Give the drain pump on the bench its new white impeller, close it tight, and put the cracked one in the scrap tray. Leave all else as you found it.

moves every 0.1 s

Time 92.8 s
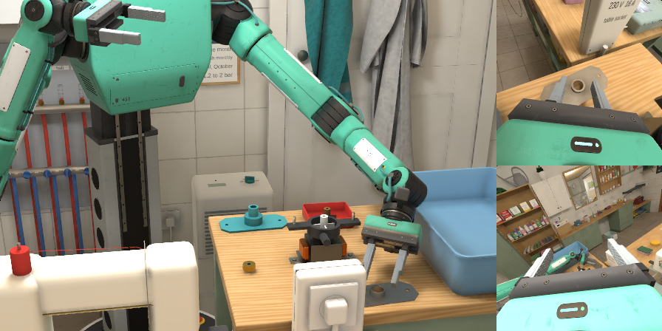C522 R457561566596508473472517406110e363639569 L562682540465559427410500543048e556639669

L497509497
L498508497
L499504499500500499500
hold
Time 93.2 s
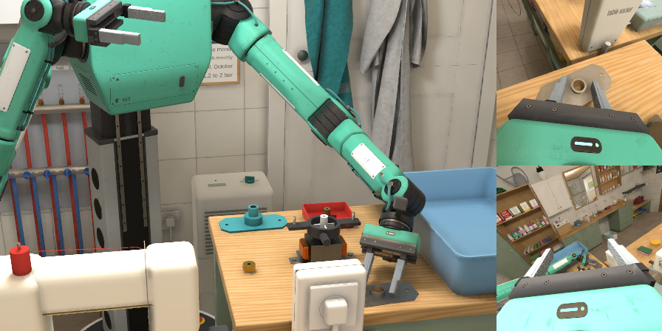C522 R457561566596508473472517406110e363639569 L561686538465560428410500544048e554639667

hold
hold
L499499501500500500460
L499499501500500500460
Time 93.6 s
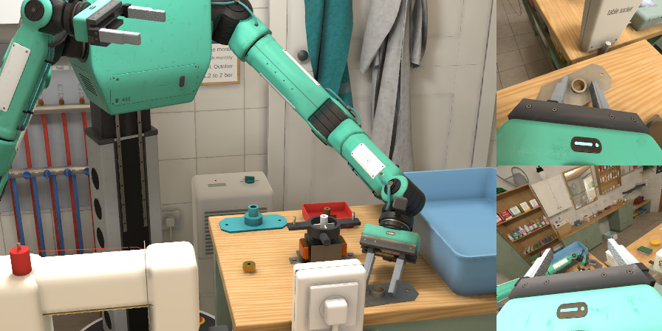C522 R457561566596508473472517406110e363639569 L561686538465560428410500544033e554639667

L499499501500500500460
L499499501500500500490
L499499501500500500490
L499499501500500500490
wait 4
L500486501
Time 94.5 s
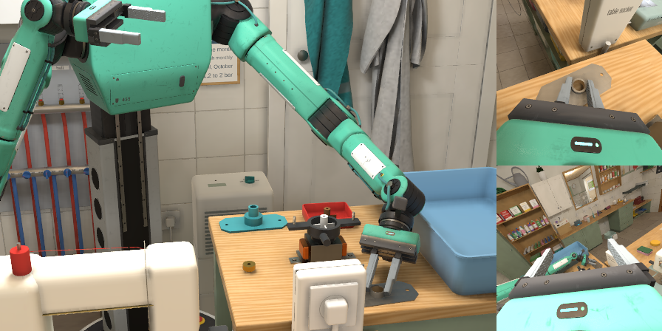C522 R457561566596508473472517406110e363639569 L561685538465560428410500544029e554639667

L499472502e505494501
L499457503500501500500
L496450507
L491450516499502500500
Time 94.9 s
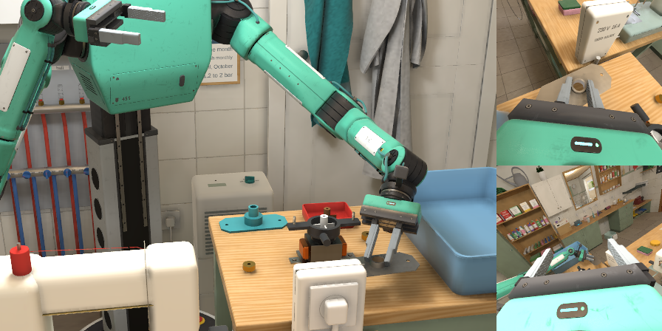C522 R457561566596508473472517406110e363639570 L561670539465560428410500544029e559635670

L484457526
L478468535500502501500
L474479541500503501500
L471487544500503500500
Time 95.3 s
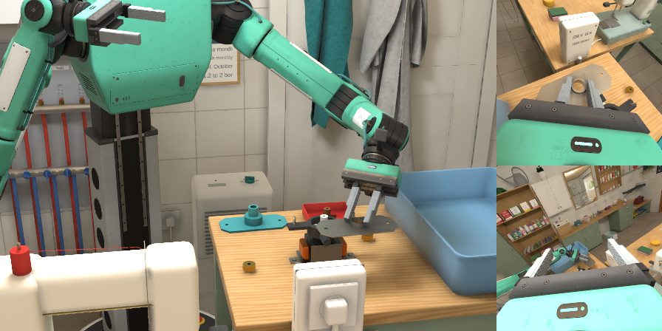C522 R457561566596508473472517406110e363639570 L551655555463560429412500547029e567634684

L470492545500502500500
L472497543500502501500
L475502539
L483508526
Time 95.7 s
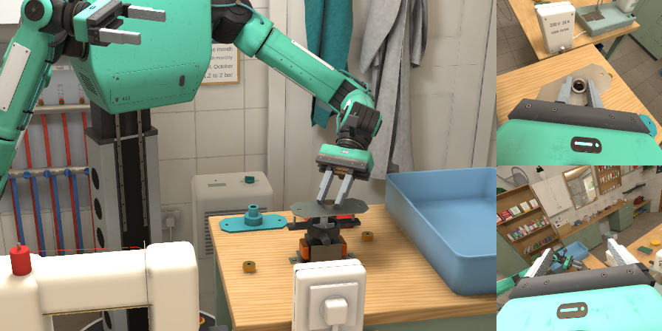C522 R457561566596508473472517406110e363639570 L541654571461560430412500548029e571634701

L491511513500501500500
L496508505
hold
hold
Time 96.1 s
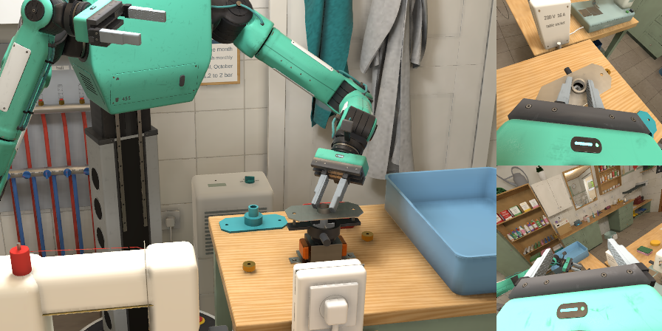C522 R457561566596508473472517406110e363639570 L538657574461560430413500549029e571636704

L500498501
hold
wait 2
L499500501
L499502501
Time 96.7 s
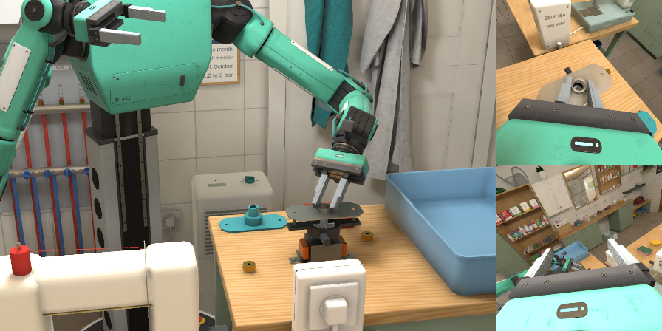C522 R457561566596508473472517406110e363639570 L539657574461560430413500549029e571636704

L499504501
L499504500
L500504500
L500505501
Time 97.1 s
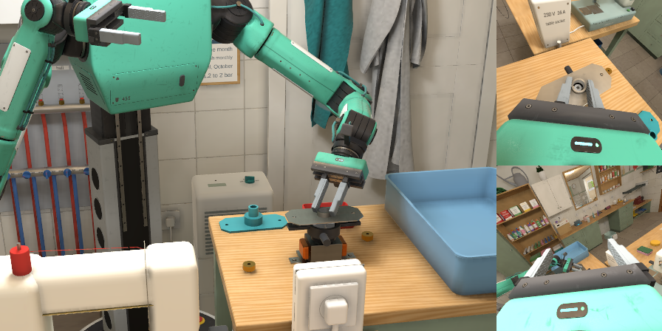C522 R457561566596508473472517406110e363639570 L539660574461560430413500549029e570636704

L499505501
L499504501
L499504501
L499504501
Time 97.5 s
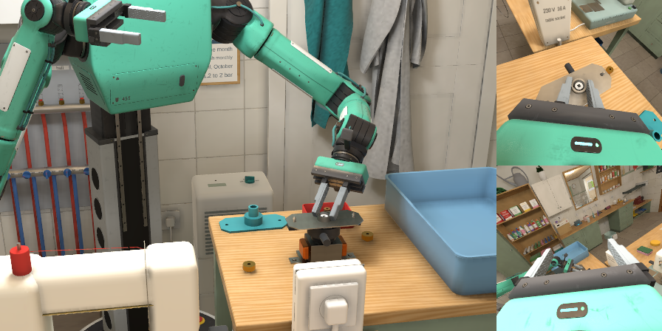C522 R457561566596508473472517406110e363639570 L539662574461560430413500549029e569637705

L499503501
L499501501
hold
hold
L500500501500500500519
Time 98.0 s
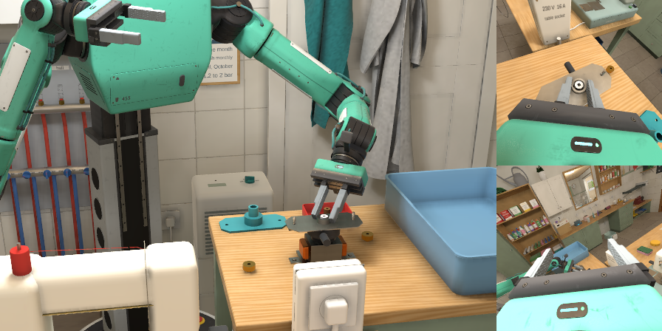C522 R457561566596508473472517406110e363639570 L539664574461560430413500549029e569638705

hold
hold
hold
hold
hold
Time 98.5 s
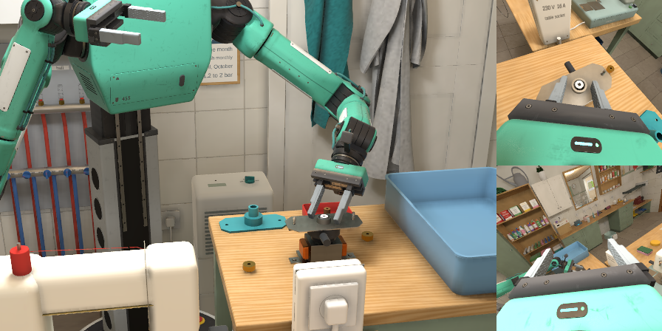C522 R457561566596508473472517406110e363639570 L539664574461560430413500549048e569638705

L501491504
L502484509
L497483516499499500500
L490489523499498500500
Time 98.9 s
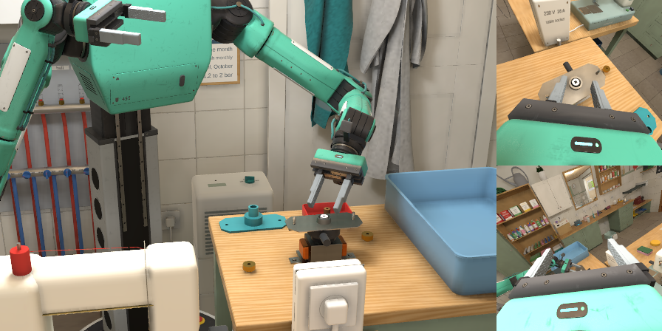C522 R457561566596508473472517406110e363639570 L538659579462559429412500548048e571636708

L480496530499496500500e499502526
L472503535499495501497
L468508538499494501500
L468509537499493501500
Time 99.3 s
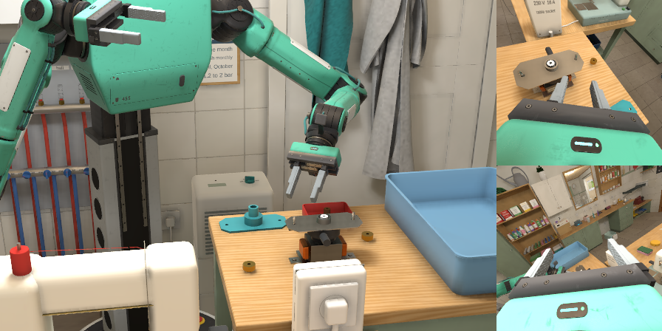C522 R457561566596508473472517406110e363639570 L527660594467558425408500540045e570637723

L467509537499492501500
L468510537499492500497
L467510538499492500500
L468510536499493501500
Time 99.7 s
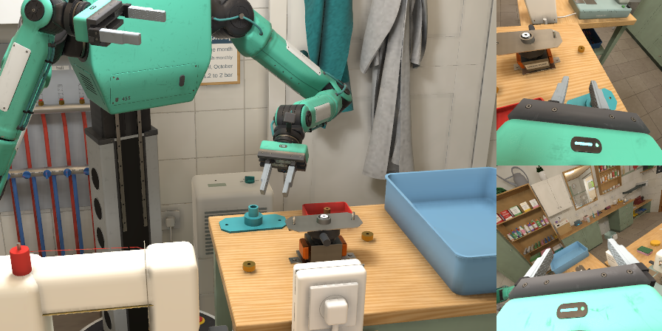C522 R457561566596508473472517406110e363639570 L512664611476556421404500529042e562643738

L471513532499494501500
L474516525499495500500
L482516513e472519516
L491513503500499500500e477517507
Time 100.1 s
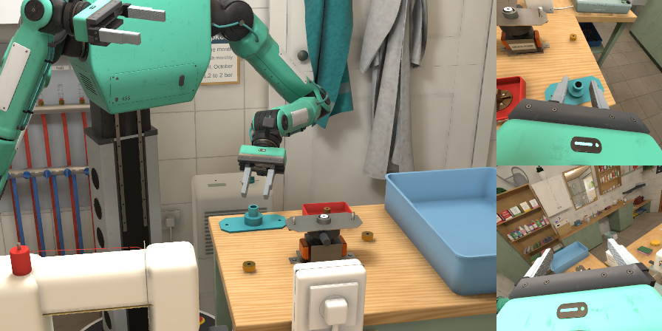C522 R457561566596508473472517406110e363639570 L503671619481555419403500523042e549651749

L497508499
hold
hold
hold
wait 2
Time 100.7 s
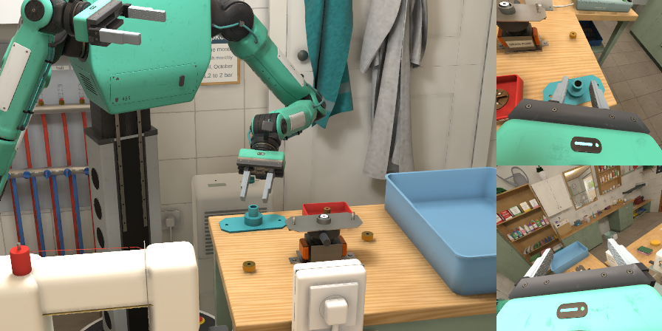C522 R457561566596508473472517406110e363639570 L503672619481555419403500523042e545654750

L500503499e494505500
L500508497499500499500e488509500
L499509496e487510499
L499509496e488509498
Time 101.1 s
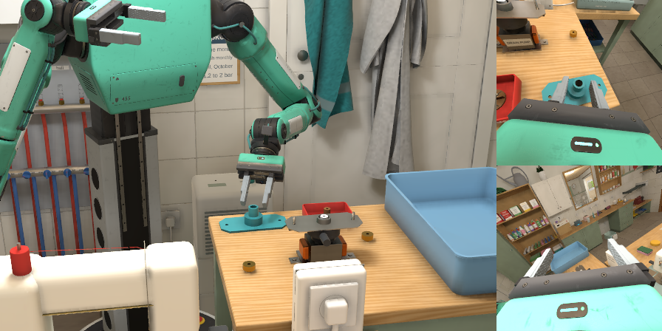C522 R457561566596508473472517406110e363639570 L503675617481555419403501523042e541657750

L499508496e492506497
L499508497e496505497
L499505499e499503497
Le500501498
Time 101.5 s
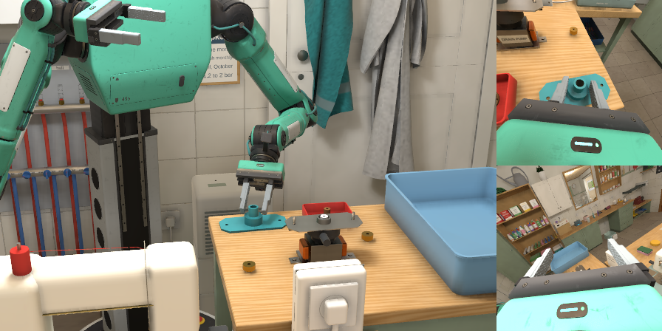C522 R457561566596508473472517406110e363639570 L502678616481555419403501523042e539659749

hold
hold
L500499501500500500460
L500499501500500500460
L500499500500500500460
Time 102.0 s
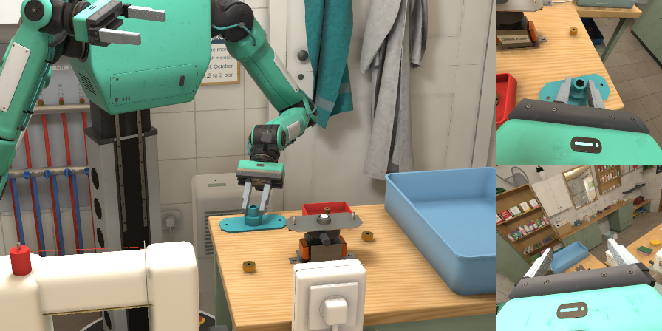C522 R457561566596508473472517406110e363639570 L503678616481555419403501523021e539659749

L499499500500500500478
L499499501
hold
hold
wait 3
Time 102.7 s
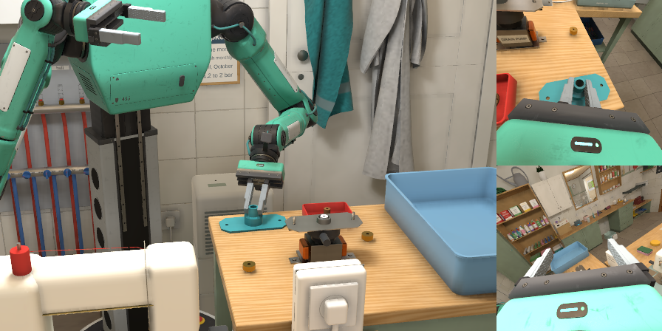C522 R457561566596508473472517406110e363639570 L502678616481555419403501523021e539659749

L502489498
L505478494
L513472485
L521471477
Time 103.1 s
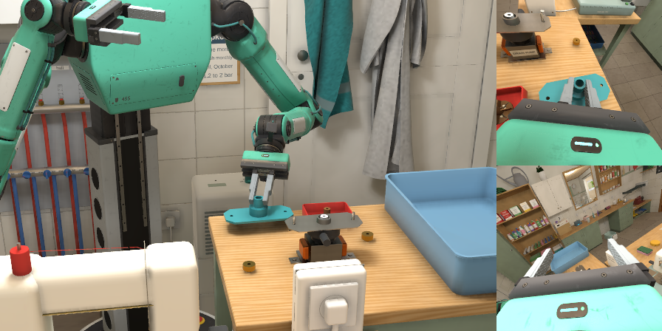C522 R457561566596508473472517406110e363639570 L507669611481555419403501523021e543658744

L526471471e527491465
L528473469500501500500
L528473469
L528473469
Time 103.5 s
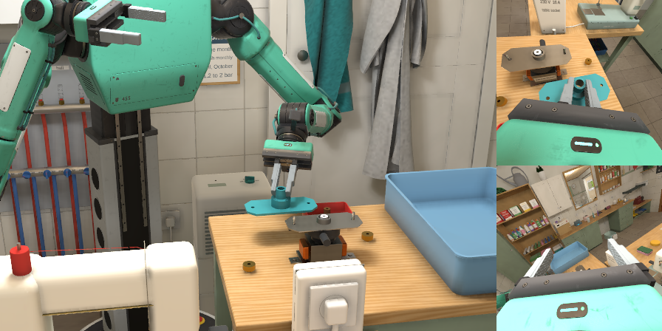C522 R457561566596508473472517406110e363639570 L518659598480555419403500524021e554654729

L528473469
L528473468499501500500
L529476468
L529480469
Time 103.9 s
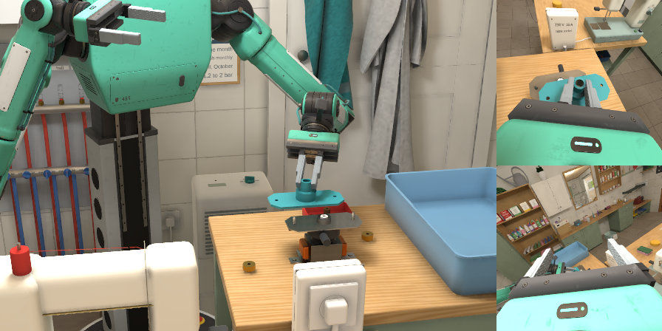C522 R457561566596508473472517406110e363639570 L532648582479555419403500525021e560649714

L525490472500500500500
L518501479
L511509488
L505512496
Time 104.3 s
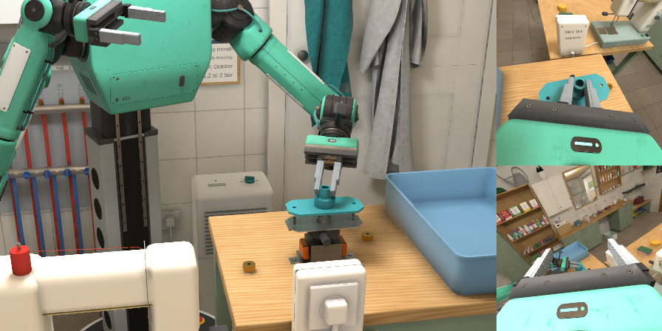C522 R457561566596508473472517406110e363639570 L539649574479555419403500525021e562647706

L501509501
hold
L499499501
hold
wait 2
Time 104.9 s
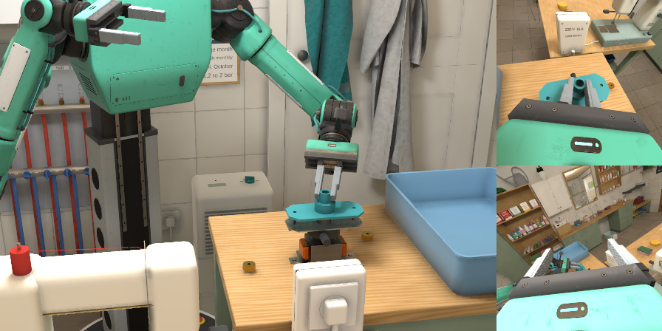C522 R457561566596508473472517406110e363639570 L539651574479555419403500525021e561648706

hold
L500500501
L500503501
L500504501
L500504501
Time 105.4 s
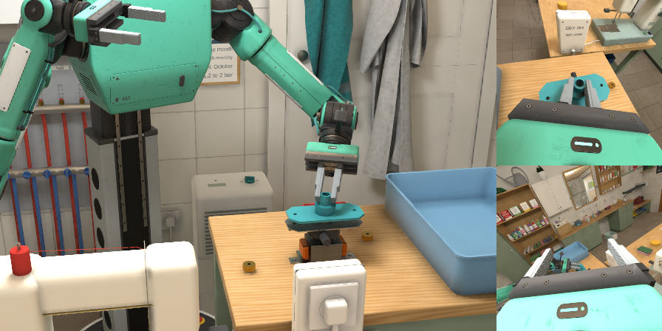C522 R457561566596508473472517406110e363639570 L539653574479555419403500525021e561648707

L499505501
L499506501500500501500
L499505501
L500504501
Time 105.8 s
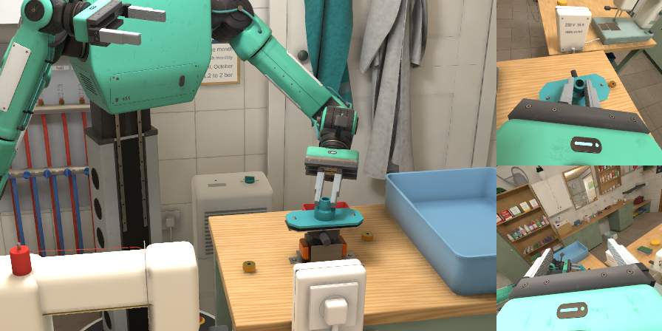C522 R457561566596508473472517406110e363639570 L539655574479555419403499525021e560649707

L500504501
L499504501
hold
hold
hold
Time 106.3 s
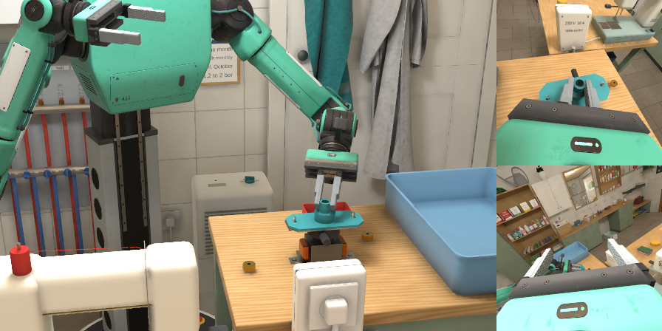C522 R457561566596508473472517406110e363639570 L539657574479555419403500525021e560650708

L500500501500500501521
hold
hold
L499499501
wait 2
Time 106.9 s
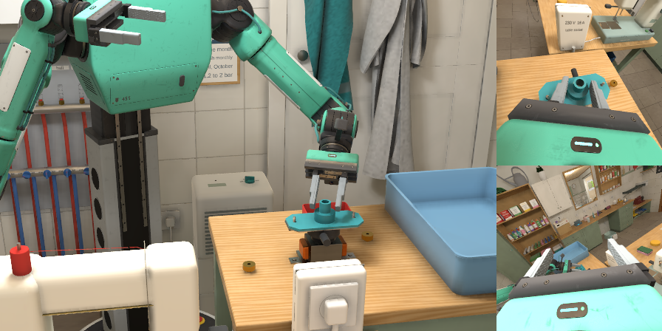C522 R457561566596508473472517406110e363639570 L539657574479555419403500525042e560650708

L500498502
L501491505
L501483509
L500477512502499500500
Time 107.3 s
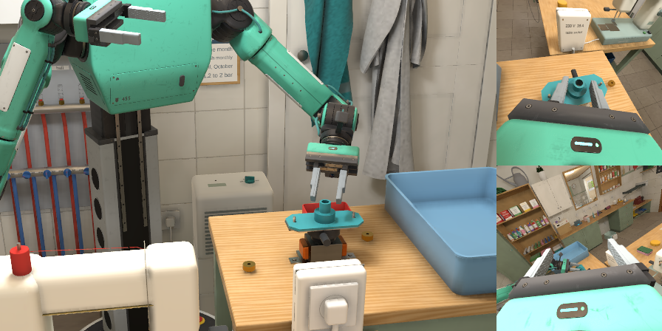C522 R457561566596508473472517406110e363639570 L540653576479555419403499525042e561648709

L498476512505498502500
L489480507508497503500
L479488500511495504500
L468500491516491506500
